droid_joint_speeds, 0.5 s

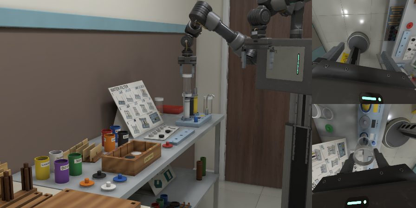R joints 127 14 88 122 63 26 -99, 257 -591 301, 0 0 -100, -73 68 0, 56. L joints 142 10 -116 105 -61 45 -160, 452 82 407, 0 0 -100, 26 -97 0, 110. Torso joints 804. Base. Camera 1801 1143 528, -59 -79 -17, -80 60 0

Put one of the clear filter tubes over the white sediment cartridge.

[-0.05, 0.02, 0.05, 0.03, -0.01, -0.08, -0.02, 0.58, 0.00, 0.01, 0.00, 0.01, 0.00, 0.00, 0.00, 0.00, 0.000, 0.000, 0.000, 0.000]
